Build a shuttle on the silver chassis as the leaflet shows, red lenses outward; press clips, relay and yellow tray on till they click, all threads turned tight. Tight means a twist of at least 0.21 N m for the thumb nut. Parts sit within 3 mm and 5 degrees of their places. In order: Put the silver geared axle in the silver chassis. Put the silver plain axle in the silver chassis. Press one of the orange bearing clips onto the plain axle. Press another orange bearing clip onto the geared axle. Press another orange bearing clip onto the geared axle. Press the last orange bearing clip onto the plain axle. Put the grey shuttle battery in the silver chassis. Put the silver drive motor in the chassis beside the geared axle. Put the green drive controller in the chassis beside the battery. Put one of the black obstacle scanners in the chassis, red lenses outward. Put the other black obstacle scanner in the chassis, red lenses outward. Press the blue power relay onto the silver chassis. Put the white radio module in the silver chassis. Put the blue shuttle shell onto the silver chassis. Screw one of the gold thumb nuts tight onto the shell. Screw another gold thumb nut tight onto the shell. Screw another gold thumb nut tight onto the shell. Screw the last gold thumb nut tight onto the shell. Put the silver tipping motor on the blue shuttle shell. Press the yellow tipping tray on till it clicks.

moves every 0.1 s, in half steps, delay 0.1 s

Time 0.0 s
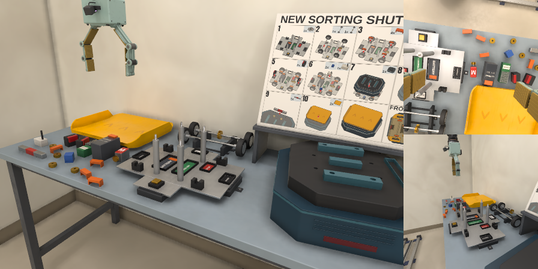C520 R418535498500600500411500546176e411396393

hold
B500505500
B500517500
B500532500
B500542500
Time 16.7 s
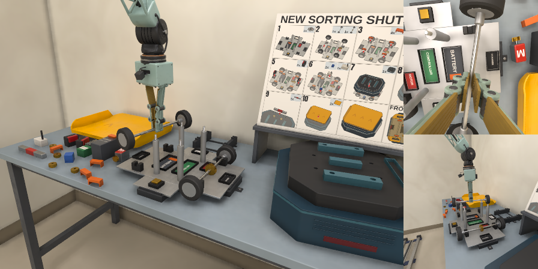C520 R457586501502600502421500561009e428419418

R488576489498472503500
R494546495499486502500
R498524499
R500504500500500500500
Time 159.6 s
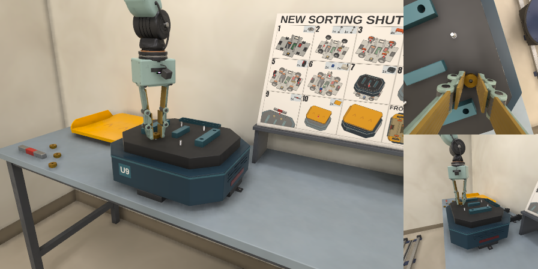C520 R462578471500600500413500451028e431404402

R500500500500580500500
R500500500500582500500
R500500500500582500500
R500500500500580500500
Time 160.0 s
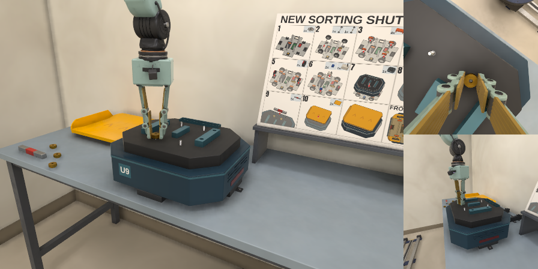C520 R462579471500600500400500509028e431404402

R500500500500580500500
R500500500500582500500
R500500500500582500500
R500500500500582500500
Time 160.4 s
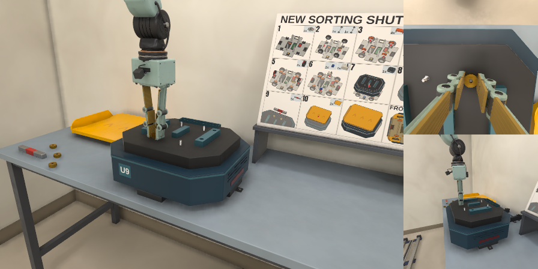C520 R462579471500600500423500564028e431404402

R500500500500580500500
R500500500500580500500
R500500500500582500500
R500500500500582500500
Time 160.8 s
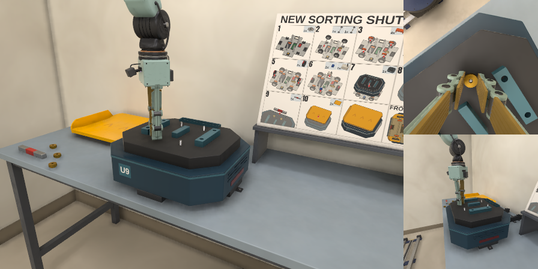C520 R462579471500600500473500596028e431404402

R500500500500582500500
R500500500500580500500
R500500500502580501500
R500500500502582501500
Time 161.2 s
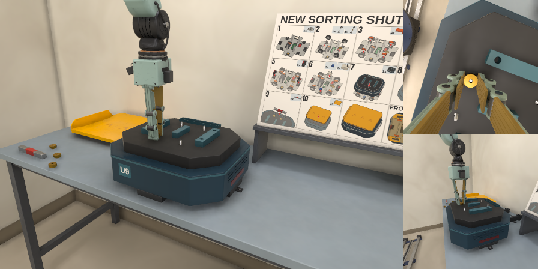C520 R462579471500600500533500595028e431404402

R499500502500582500500
R499500502500580500500
R499500502500580500500
R500500500502582501500
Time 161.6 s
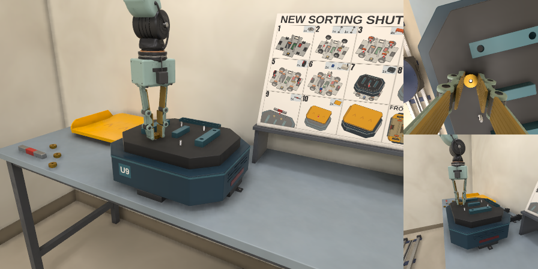C520 R462579471501600500580500559028e431404402

R500500500502582501500
R500500500502582501500
R499500502500576500500
R499500502500550500500
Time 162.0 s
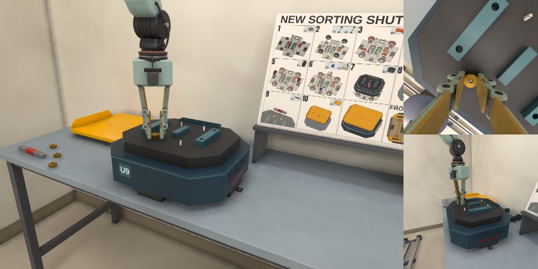C520 R462579471500600501600500503028e431404401

R499500502500520500500
hold
hold
R500500500500498500510
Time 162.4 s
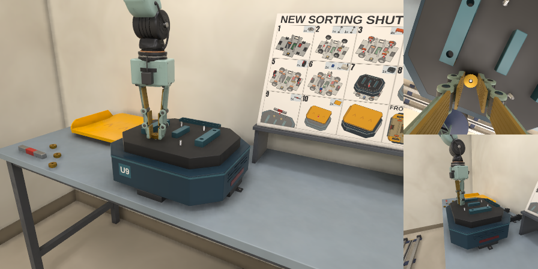C520 R462579471500600500598500480027e431404402

R500500500500498500508
hold
hold
R500500500500496500500
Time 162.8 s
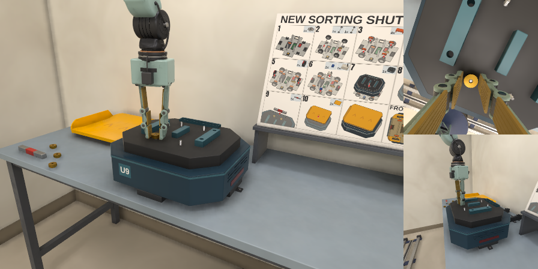C520 R462579471500600500598500480036e431404402

R500500500500470500500
R500500500500438500500
R500500500500422500500
R500500500500418500500
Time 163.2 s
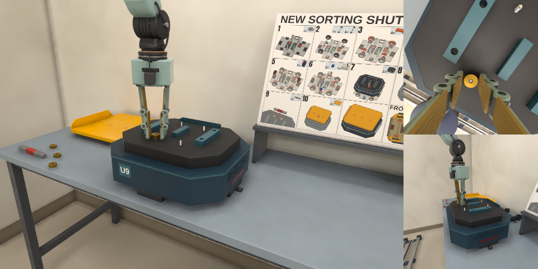C520 R462579471500600500600500503036e431404402

R500500500500418500500
R500500500500418500500
R500500500500418500500
R500500500500418500500
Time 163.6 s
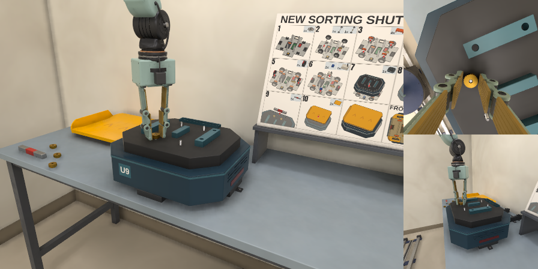C520 R462579471500600500581500559036e431404402

R500500500500418500500
R500500500500418500500
R500500500500418500500
R500500500500418500500
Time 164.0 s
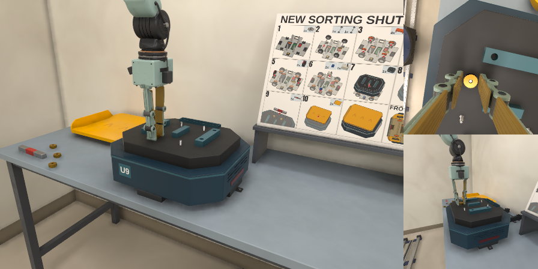C520 R462579471500600500532500595036e431404402

R500500500500418500500
R500500500500420500500
R500500500500420500500
R500500500498418499500
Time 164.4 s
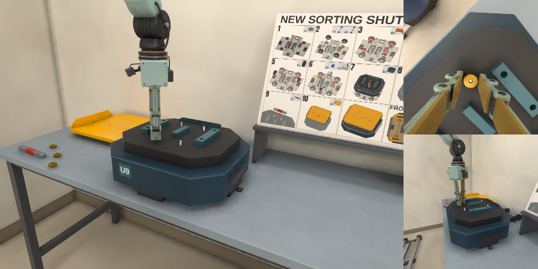C520 R462579471500600501472499596036e431404402

R500500500498418499500
R500500500500418500500
R500500500500418500500
R500500500500420500500
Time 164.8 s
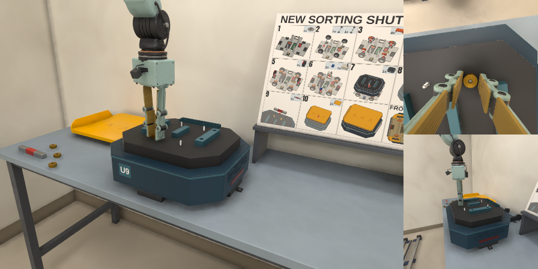C520 R462579471500600500422500563036e431404402

R500500500500420500500
R500500500500418500500
R500500500500418500500
R500500500500418500500
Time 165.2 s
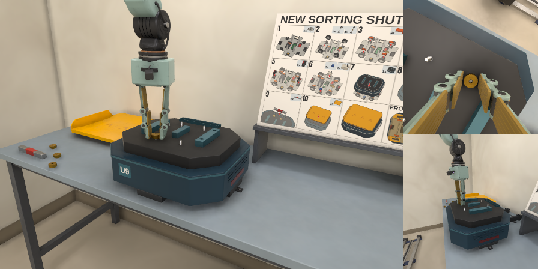C520 R462579471500600500400500507036e431404402

R500500500500418500500
R500500500500418500500
R500500500500418500500
R500500500500420500500
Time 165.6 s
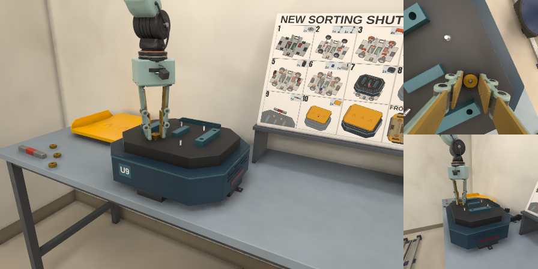C520 R462579471500600500414500449036e431404402

R500500500500420500500
R500500500500418500500
R500500500500418500500
R500500500500420500500
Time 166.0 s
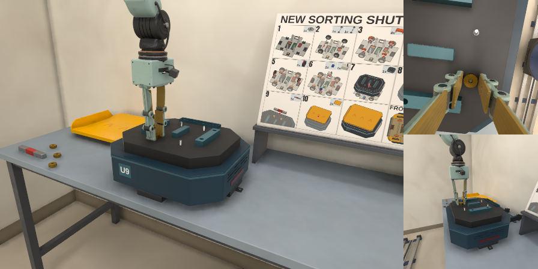C520 R462579471500600500459500409036e431404402

R500500500500420500500
R500500500500430500477
R500500500500460500500
hold
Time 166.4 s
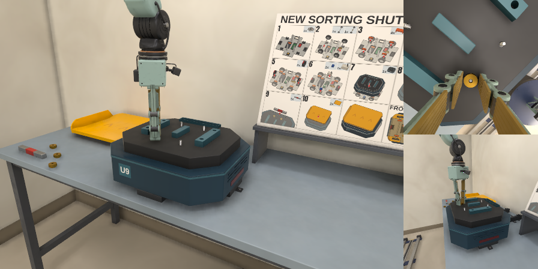C520 R462579471500600500515500401036e431404402

hold
hold
hold
R500500500500514500500
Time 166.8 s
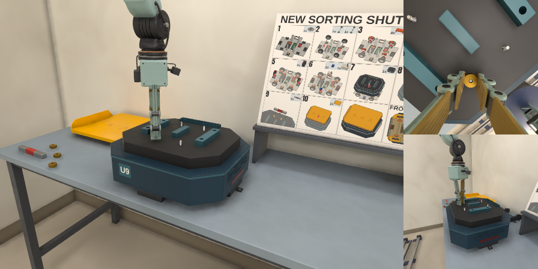C520 R462579471500600500520500402027e431404402

R500500500500544500500
R500500500500570500500
R500500500500580500500
R500500500500582500500
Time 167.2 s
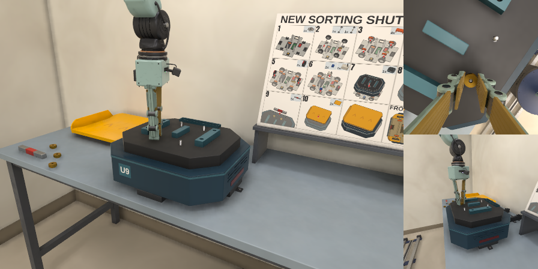C520 R462579471500600500484500401027e431404402

R500500500500582500500
R500500500500582500500
R500500500500582500500
R500500500500582500500
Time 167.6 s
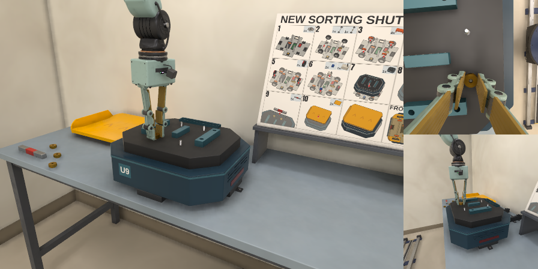C520 R462579472500600500430500428027e431404402

R500500500500582500500
R500500500500582500500
R500500500500582500500
R500500500500580500500
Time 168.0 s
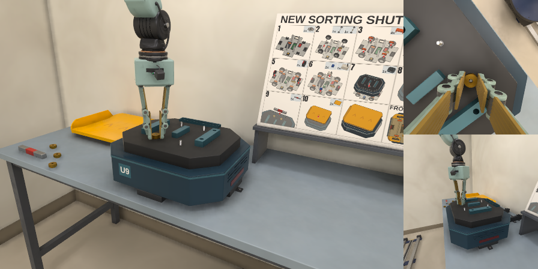C520 R462579472500600500402500481027e431404402

R500500500500582500500
R500500500500582500500
R498500499500582500500
R498500499500580500500
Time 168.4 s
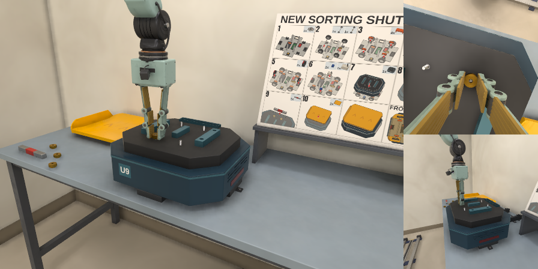C520 R462579472500600500409500541027e432404402

R500500500500580500500
R500500500500582500500
R500500500500582500500
R500500500500582500500
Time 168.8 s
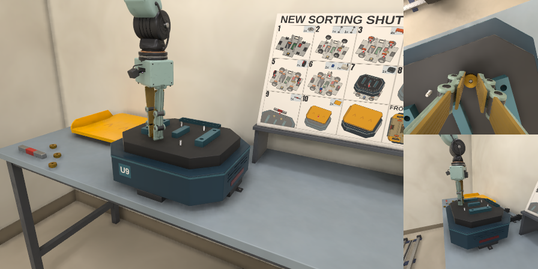C520 R462579471500600500448500586026e431404402

R500500500500582500500
R500500500500582500500
R500500500500582500500
R500500500500580500500
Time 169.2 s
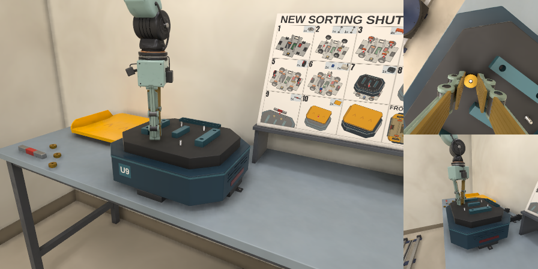C520 R462579471500600500507500600026e431404402

R500500500500580500500
R500500500500582500500
R500500500500582500500
R500500500500582500500
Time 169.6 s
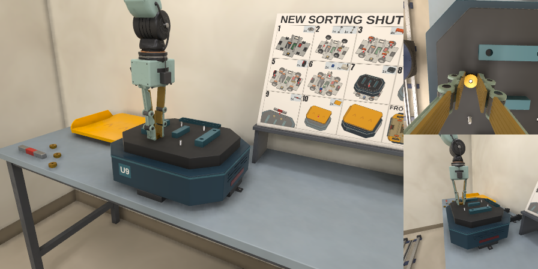C520 R462579471500600500562500578026e431404402

R500500500500582500500
R500500500500582500500
R500500500500580500500
R500500500500582500500
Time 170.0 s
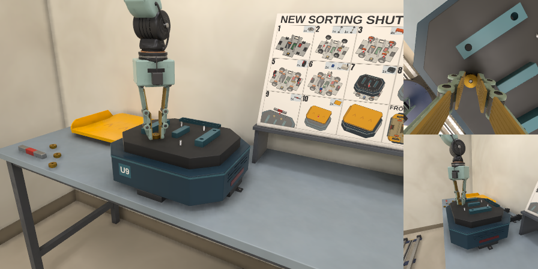C520 R462579471500600500596500529026e431404402

R500500500500582500500
R500500500500558500500
R500500500500524500500
hold
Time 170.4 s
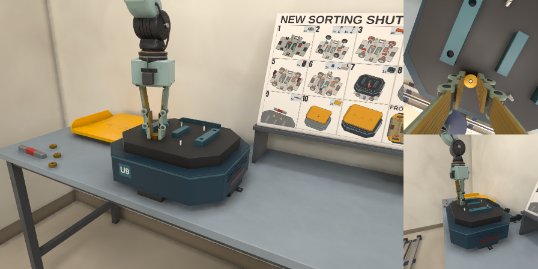C520 R462579471500600500598500481026e431404402

R500500500500500500500
R500500500500500500510
hold
hold
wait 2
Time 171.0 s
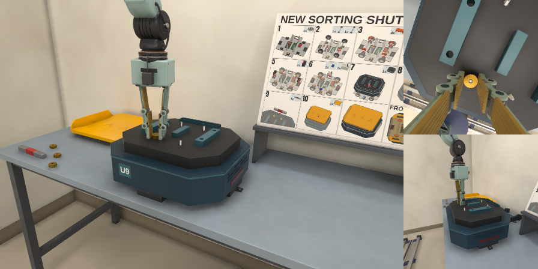C520 R462579471500600500598500480036e431404402

R500500500500476500500
R500500500500444500500
R500500500500424500500
R500500500500418500500
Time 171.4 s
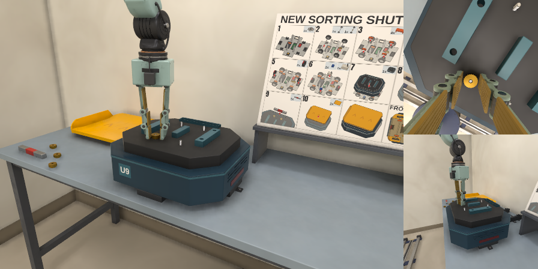C520 R462579471500600500600500500036e431404402

R500500500500418500500
R500500500500418500500
R500500500500418500500
R500500500500420500500
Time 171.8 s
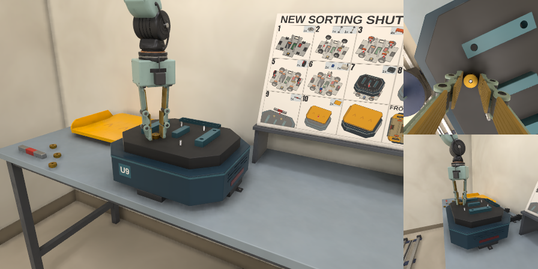C520 R462579471500600500582500557036e431404402

R500500500500420500500
R500500500500420500500
R500500500500418500500
R500500500500418500500
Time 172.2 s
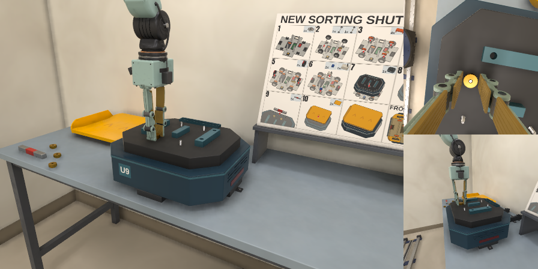C520 R462579472500600500536500593036e431404402

R500500500500420500500
R500500500500420500500
R500500500500420500500
R500500500500418500500
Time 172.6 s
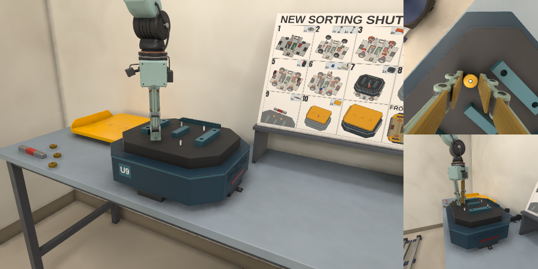C520 R462579472500600500477500597036e431404402

R500500500500418500500
R500500500500418500500
R500500500500418500500
R500500500500420500500
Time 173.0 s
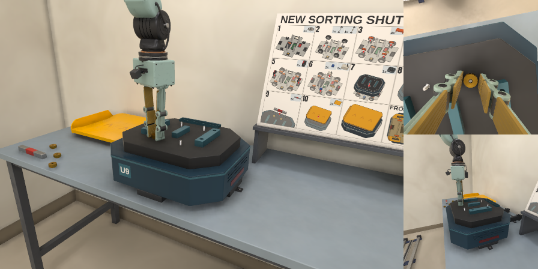C520 R462579472500600500425500566036e432404402

R500500500500420500500
R500500500500420500500
R500500500500418500500
R500500500500418500500
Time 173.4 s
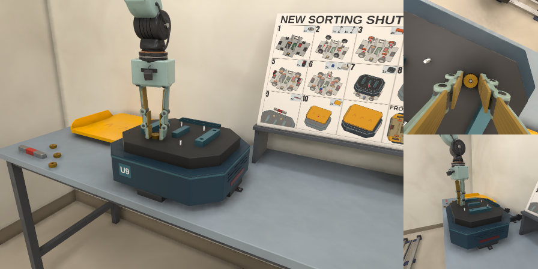C520 R462579472500600500401500512036e432404402

R500500500501420498500
R500500500501420498500
R500500500500420500500
R500500500500420500500
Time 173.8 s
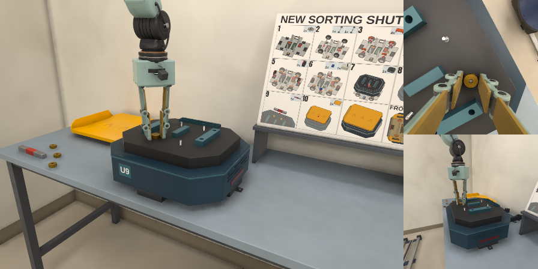C520 R462579472500600501411500454036e431404402

R500500500500418500500
R498500499500418500500
R500500500500418500500
R500500500500420500500
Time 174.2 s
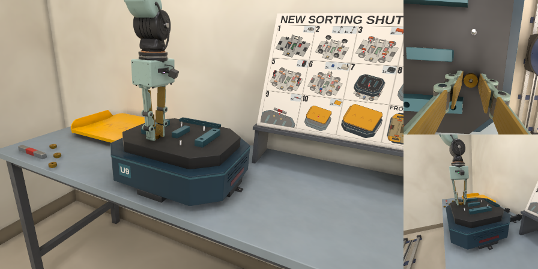C520 R462579472500600500453500411036e432404402

R500498500500420500500
R500500500500418500500
R500500500501418498500
R500500500501420498500
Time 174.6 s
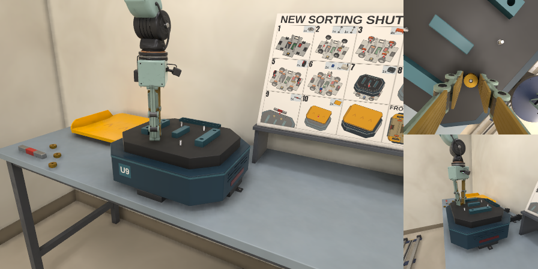C520 R462579471500600500512500401036e432404402

R500500500500432500477
R500500500500462500500
hold
hold
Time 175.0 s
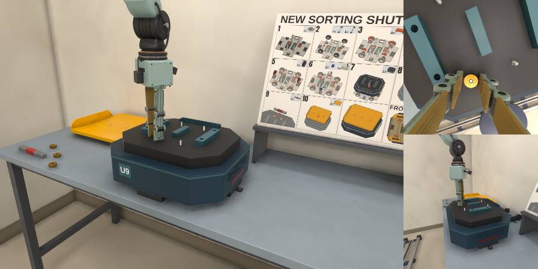C520 R462579472500600500556500417033e431404402

hold
R500500500
R500500500500514500500
R500500500500544500500
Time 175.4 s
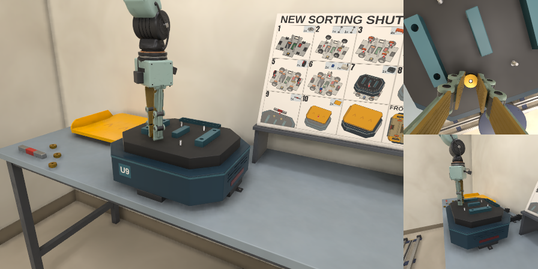C520 R462579471500600500556500417026e431404402

R500500500500570500500
R500500500500580500500
R500500500500580500500
R500500500500580500500
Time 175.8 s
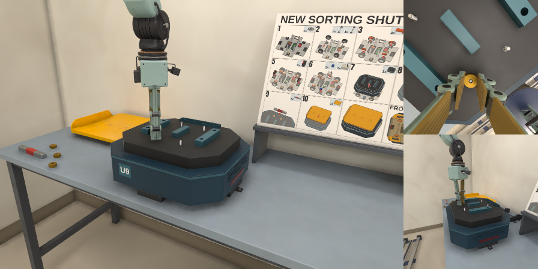C520 R462579471500600500515500401026e431404402

R500500500500582500500
R500500500500582500500
R500500500502582501500
R500500500502582501500
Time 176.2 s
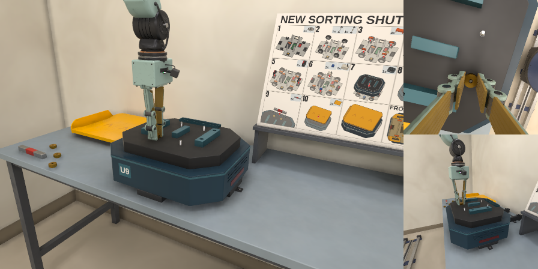C520 R462579471501600500456500410026e431404402

R500500500500580500500
R500500500500580500500
R500500500500582500500
R500500500500582500500
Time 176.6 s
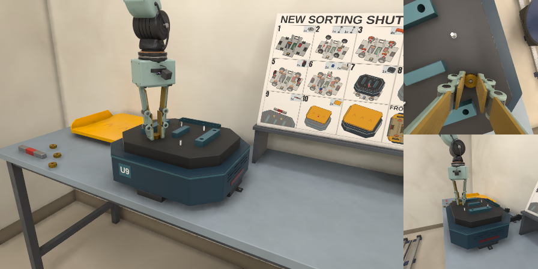C520 R462579471500600500413500451026e431404402

R500500500500582500500
R500500500502580501500
R500500500502580501500
R500500500500582500500
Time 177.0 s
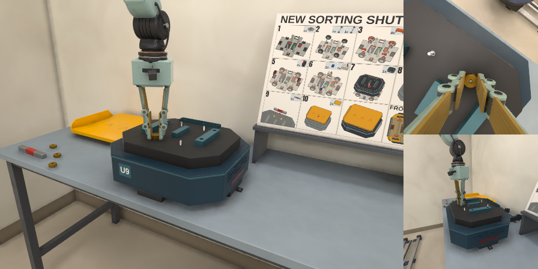C520 R462579471500600500400500509026e431404402

R500500500500582500500
R500500500500582500500
R500500500500580500500
R500500500500580500500
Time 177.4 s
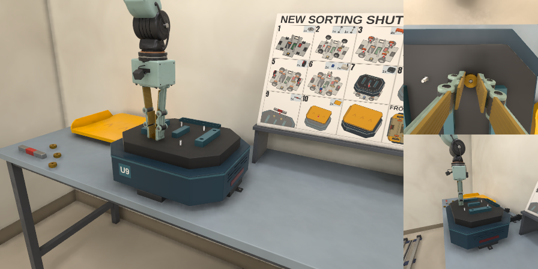C520 R462579471500600500423500564026e431404402

R500500500500582500500
R500500500500582500500
R500500500500582500500
R500500500500580500500
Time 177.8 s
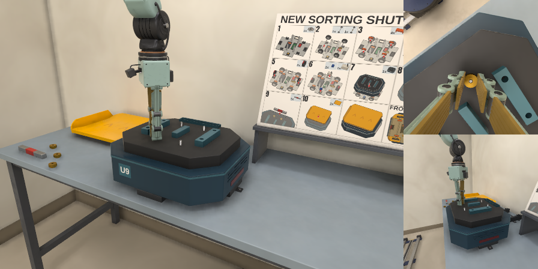C520 R462579471500600500473500596026e431404402

R500500500500580500500
R500500500500582500500
R500500500500582500500
R500500500500580500500
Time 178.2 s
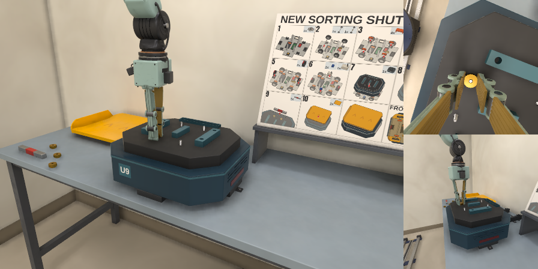C520 R462579471500600500533500594026e431404402

R500500500500580500500
R500500500500582500500
R500500500500582500500
R500500500500580500500
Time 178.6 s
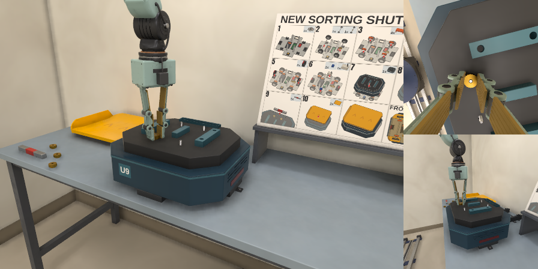C520 R462579471500600500581500559026e431404402

R500500500500580500500
R500500500500580500500
R500500500500578500500
R500500500500552500500
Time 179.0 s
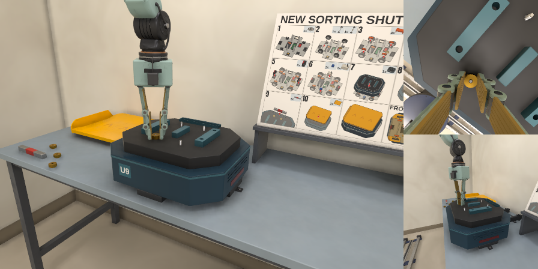C520 R462579471500600500600500503026e432404402

hold
hold
hold
R500500500500500500510
hold
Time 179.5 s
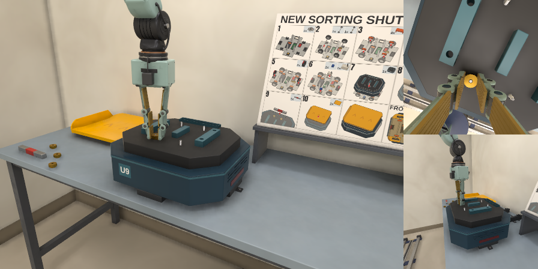C520 R462579471500600500598500480026e432404402

hold
hold
hold
hold
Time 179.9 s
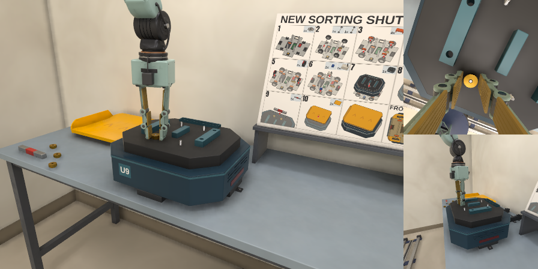C520 R462579471500600500598500480036e432404402

R500500500500484500500
R500500500500452500500
R500500500500428500500
R500500500500418500500
